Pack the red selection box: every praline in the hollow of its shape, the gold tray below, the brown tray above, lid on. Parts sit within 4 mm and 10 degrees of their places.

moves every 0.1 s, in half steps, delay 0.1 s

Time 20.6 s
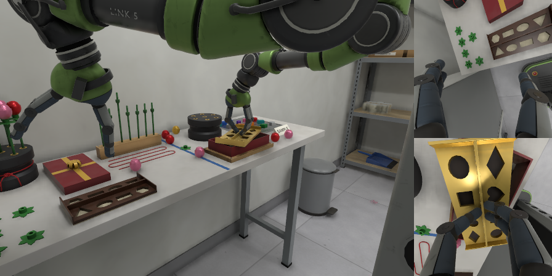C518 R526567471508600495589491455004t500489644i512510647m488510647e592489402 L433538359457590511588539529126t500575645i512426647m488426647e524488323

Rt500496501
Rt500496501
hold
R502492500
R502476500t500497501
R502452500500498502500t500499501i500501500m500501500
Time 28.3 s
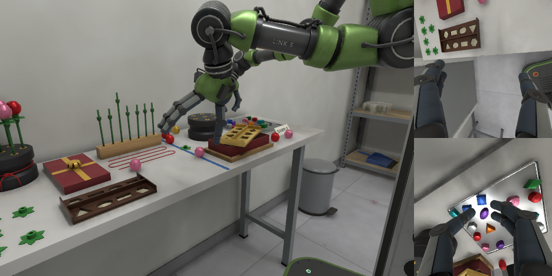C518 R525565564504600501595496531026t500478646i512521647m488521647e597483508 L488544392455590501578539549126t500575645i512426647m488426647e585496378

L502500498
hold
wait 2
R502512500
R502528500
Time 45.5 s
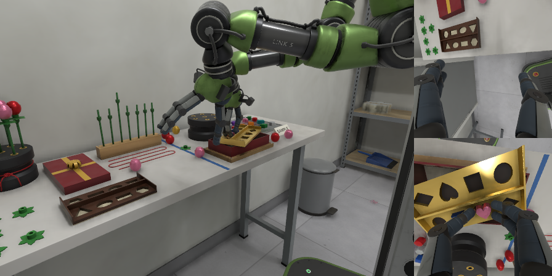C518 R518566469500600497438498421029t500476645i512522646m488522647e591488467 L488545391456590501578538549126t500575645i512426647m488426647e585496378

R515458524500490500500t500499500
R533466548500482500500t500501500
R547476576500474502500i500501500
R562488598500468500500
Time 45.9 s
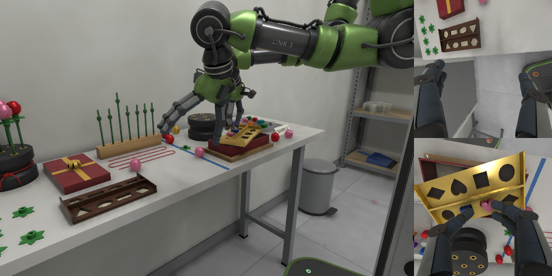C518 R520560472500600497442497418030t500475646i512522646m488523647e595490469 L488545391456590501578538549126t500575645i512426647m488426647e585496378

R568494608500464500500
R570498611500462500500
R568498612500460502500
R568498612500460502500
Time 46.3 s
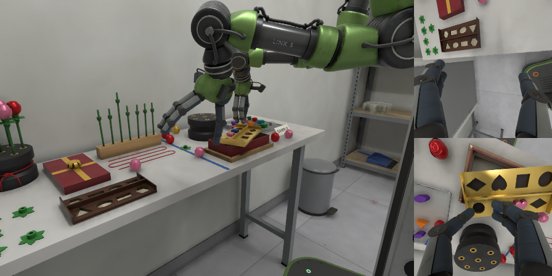C518 R531559489500600496460496408030t500476646i512523646m488523647e610495473 L488545392456590501578538549126t500575645i512426647m488426647e585496378

R568498610502460502500
R570500609502462502500
R570500611502462502500
R570500611502462500500
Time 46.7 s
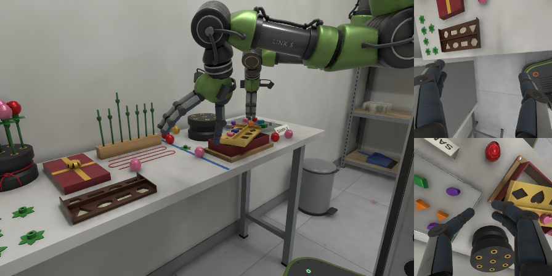C518 R543559509500600496483496402030t500476646i512523646m488523647e624496474 L488545392456590501578538549126t500575645i512426647m488426647e585496378

R568500612502460500500
R565506606500462502500
R560520599500464502500
R552538582502470502500
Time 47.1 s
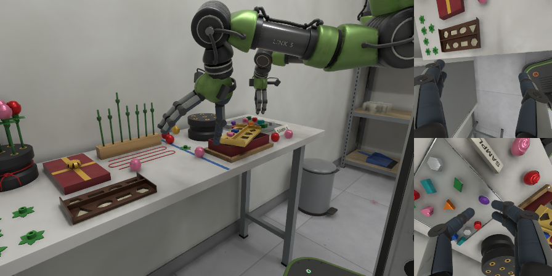C518 R556560530501600495509495400030t500476646i512523646m488523647e632496471 L488545392456590501578539549126t500575645i512426647m488426647e585496378

R539558559502478502500
R525564537502486500500
R513554518
R505536507
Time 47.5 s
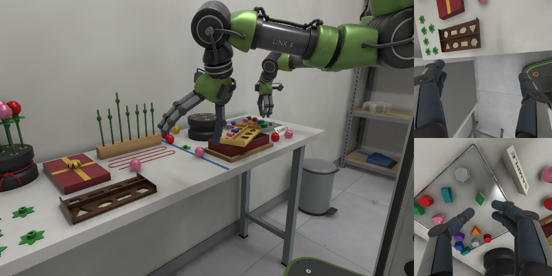C518 R562568539501600496521496402030t500476646i512523646m488523647e631497471 L488545392456590501578539549126t500575645i512426647m488426647e585496378

R504518499
hold
R502500498
hold
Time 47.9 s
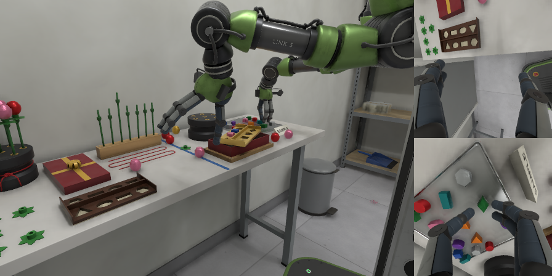C518 R563572540501600496522496402030t500476646i512523646m488523647e631497471 L488545392456590501578539549126t500575645i512426647m488426647e585496378

hold
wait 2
R502510502t500501500m500498500
R502520502500502502500t500505499i500497500m500496499
R502528502t500504500m500496500
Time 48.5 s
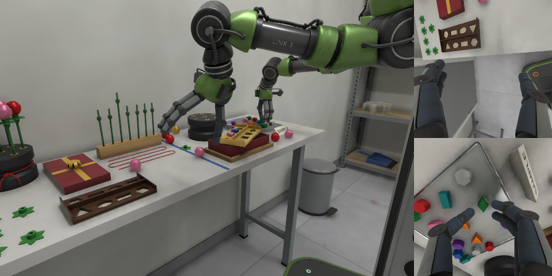C518 R563573540501600496522496402029t500477646i512523646m488522647e630497472 L488545392456590501578539549126t500575645i512426647m488426647e585496378

R500528502t500502499i500498499m500498499
R500522502500502500500t500505499i500496499m500496499
R500516502t500501500i500499500m500499500
R502510500t500503500i500498500m500497500
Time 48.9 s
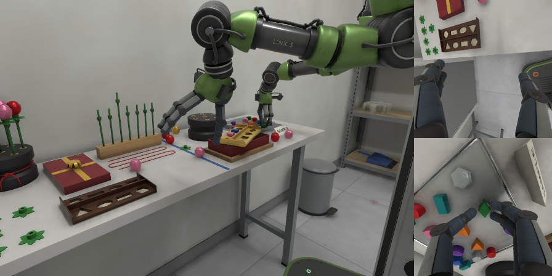C518 R563578541501600496521496402022t500480645i512520646m488519646e629497472 L488545392456590501578539549126t500575645i512426647m488426647e585496378

Rt500498501i500499501m500500501
hold
hold
hold
Rt500504500i500496500m500495500
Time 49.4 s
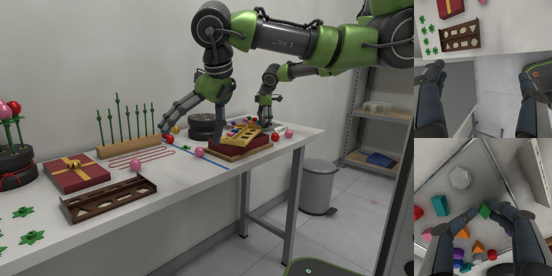C518 R563579541501600496520496402021t500480645i512518647m488518647e629497473 L488545392456590501578539549126t500575645i512426647m488426647e585496378

Rt500505500i500495500m500494500
Rt500505500i500495500m500494500
Rt500501499i500499499m500498499
Rt500504498i500497498m500497498
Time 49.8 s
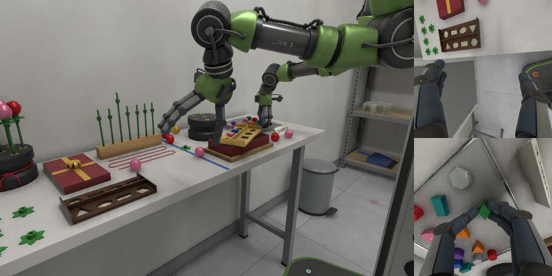C518 R563579541501600496520496402015t500483646i512516647m488515648e629497473 L488545392456590501578539549126t500575645i512426647m488426647e585496378

Rt500506497i500496498m500495498
R502496500t500506498m500496498
R502484500
R502466498
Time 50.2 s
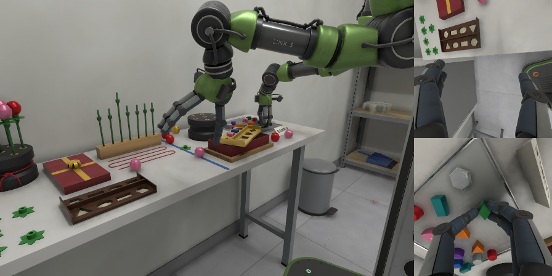C518 R563579541501600496520496402014t500484645i512515646m488514647e629497473 L488545392456590501578539549126t500575645i512426647m488426647e585496378

R499444494m500496499
R494428489500496500500
R481416468500490500500
R468416446500482500500
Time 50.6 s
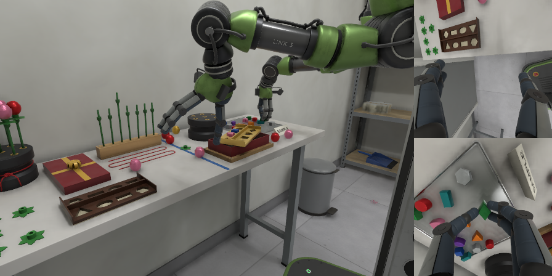C518 R562569540501600496521496402014t500484645i512515646m488515647e631497471 L488545392455590501578539549126t500575645i512426647m488426647e585496378

R452436418500476500500
R442460401500470500500
R436482392500466500500
R434494388498466500500
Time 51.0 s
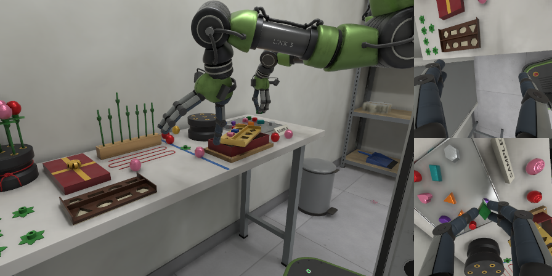C518 R554559526502600497535497406014t500484645i512515646m488515647e634496470 L488545392456590501578539549126t500575645i512426647m488426647e585496378

R434500386498466500500
R434500386498466500500
R434500386498464502500
R434500386498464502500
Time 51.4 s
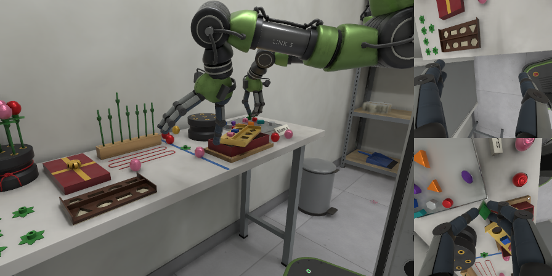C518 R542559507503600498554497416014t500484645i512515646m488515647e633496471 L488545392456590501578539549126t500575645i512426647m488426647e585496378

R432500386498464500500
R434500386498466500500
R432498388498466500500
R434500388498466500500
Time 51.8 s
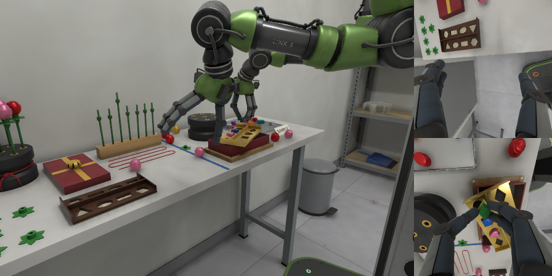C518 R529559488503600498570496429014t500484645i512515646m488515647e627497473 L488545392456590501578539549126t500575645i512426647m488426647e585496378

R434500388498466500500
R436500390498466500500
R442504399498468500500
R449512412498472500500
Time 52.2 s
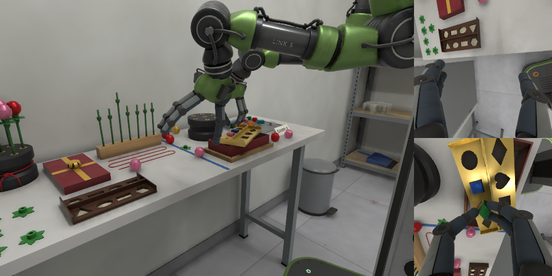C518 R517559469504600498583496445014t500484645i512515646m488515647e617496471 L488545392456590501578539549126t500575645i512426647m488426647e585496378

R465518436498480502500
R478520461498488502500
R492514483
hold
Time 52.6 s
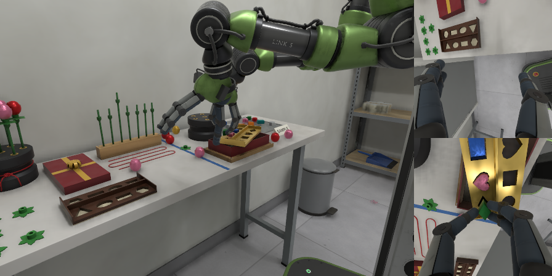C518 R511562458504600498589496455014t500484645i512515646m488515647e609494468 L488545391456590501578538549126t500575645i512426647m488426647e585496378

hold
hold
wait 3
R504504501500496500500
R505510503502494500500
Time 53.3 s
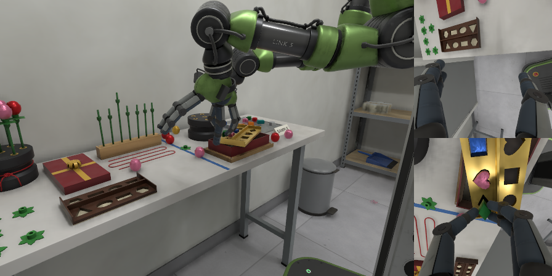C518 R511563458503600498589496455014t500484645i512515646m488515647e608494468 L488545391456590501578538549126t500575645i512426647m488426647e585496378

R505516503
R505516503500496500500
R504514501500498500500
hold
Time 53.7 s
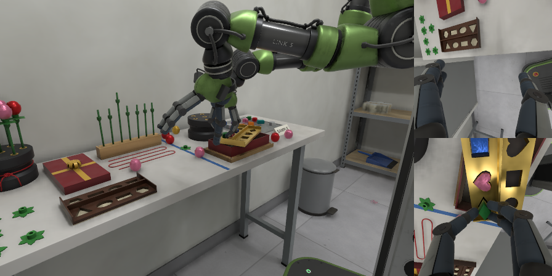C518 R511565459504600499590496457014t500484645i512515646m488515647e608494468 L488545391456590501578539549126t500575645i512426647m488426647e585496378

R502504500
hold
hold
hold
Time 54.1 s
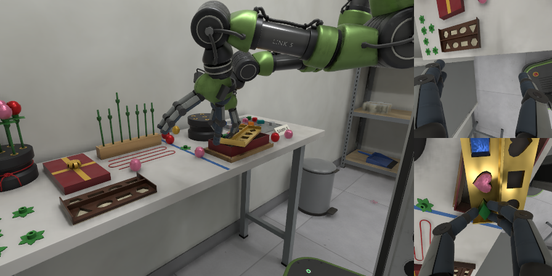C518 R511566459504600499591496458014t500484645i512515646m488515647e608494468 L488545391456590501578538549126t500575645i512426647m488426647e585496378

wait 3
Rt500502499i500498499m500497499
Rt500499500i500499500m500499500
Rt500498500i500502500m500502500
hold
Rt500499500i500502500m500502500
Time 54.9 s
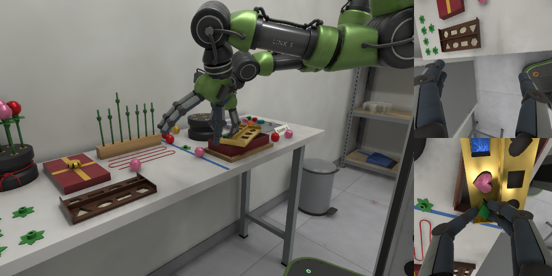C518 R511566459504600499591496458017t500482645i512516646m488515647e608494468 L488545391456590501578538549126t500575645i512426647m488426647e585496378

hold
R502490500
R502476500m500502500
R504464499
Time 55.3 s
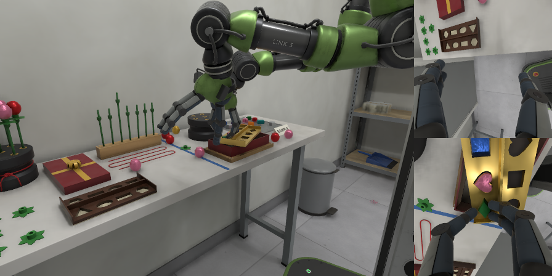C518 R511566459504600499591496458019t500481645i512518646m488517647e608494468 L488545391456590501578538549126t500575645i512426647m488426647e585496378

R502462500
R504470499t500499500i500501500
hold
hold
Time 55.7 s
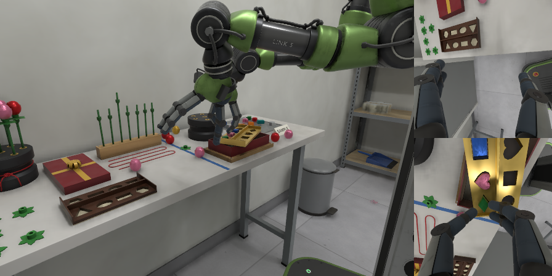C518 R511560459504600499591496458020t500481645i512518646m488518647e609494469 L488545391456590501578539549126t500575645i512426647m488426647e585496378

hold
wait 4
R506488515500504500500t500498500i500502500m500502500
R515480534500508500500
R527478565500518500500
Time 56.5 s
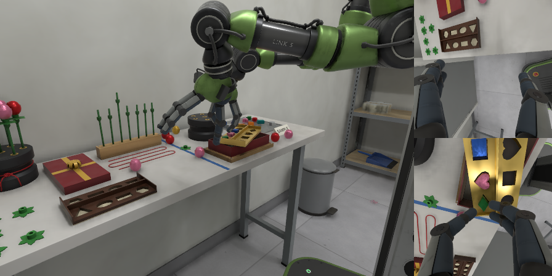C518 R512559460504600499590496457022t500480645i512519646m488519647e610495469 L488545391456590501578538549126t500575645i512426647m488426647e585496378

R539482593500526500500
R548490614500532500500
R552494626500536502500
R554498628502538502500
